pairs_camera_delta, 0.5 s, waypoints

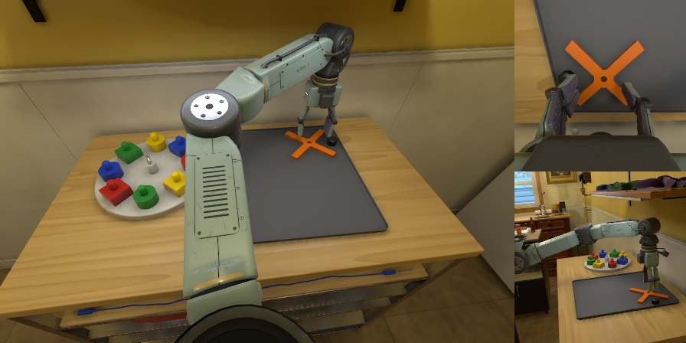R 175 -128 709, 0 70 71, -100 7 -7, 73. Base. Head -7 45. Camera 1348, 0 -70 -71

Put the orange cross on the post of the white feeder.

position x=-1 y=+26 z=+26 grip=-21 | base forward=+0 left=+0 turn_left=+0.0
